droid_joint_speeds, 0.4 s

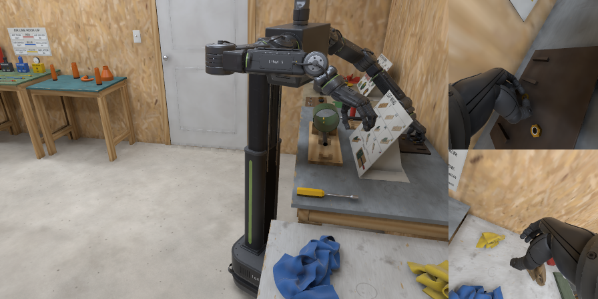R joints 70 101 -69 119 73 -43 28, 461 -437 1252, 21 0 -98, 98 1 21, 45, tips 12 11 105, 18 67 105, 3 68 105, -11 68 102, -23 70 92. L joints 42 61 -83 68 68 -12 16, 506 432 886, 0 0 -100, -100 10 0, 5, tips 15 -26 90, 16 -49 91, 5 -37 54, -8 -33 50, -17 -34 45. Torso joints 926. Base. Camera 703 -1320 1595, -57 70 -43, 78 62 -3

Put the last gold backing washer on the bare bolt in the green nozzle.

[0.00, 0.00, 0.00, 0.00, 0.00, 0.00, 0.00, 0.45, 0.000, 0.000, 0.000, 0.000, 0.000, 0.000, 0.000, 0.000, 0.000, 0.000, 0.000, 0.000, 0.000, 0.000, 0.000, 0.01, 0.04, 0.03, 0.07, -0.05, -0.04, 0.04, 1.00, -0.001, 0.004, 0.002, -0.001, -0.003, 0.002, 0.000, -0.003, 0.002, 0.000, -0.002, -0.001, -0.002, -0.001, 0.002, 0.000, 0.000, 0.000, 0.000]
